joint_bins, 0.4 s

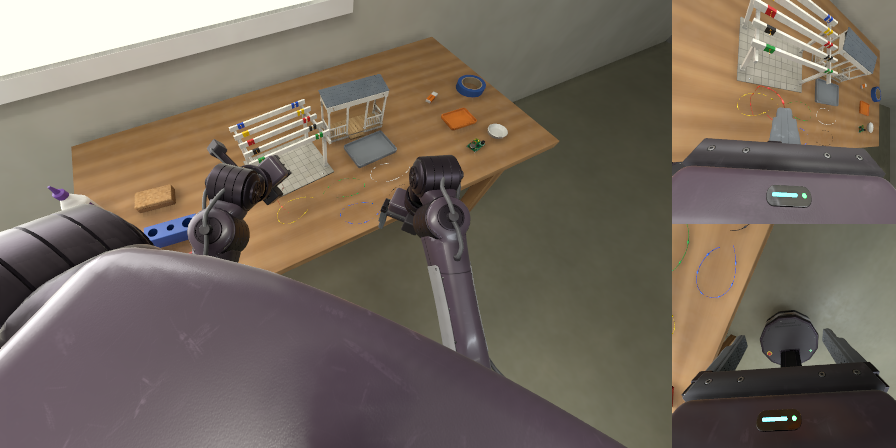R joints 13 -7 -32 97 3 -112 30, 443 10 965, 0 0 -100, 0 -100 0, 110. L joints -29 -9 18 141 -7 -68 51, 407 329 1027, 64 19 -74, 71 -51 49, 0. Torso joints 844. Camera 112 31 1537, 43 21 -88, 44 -90 0

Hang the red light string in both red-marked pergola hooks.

128 128 128 128 128 128 128 255 148 123 162 124 120 117 243 0 128
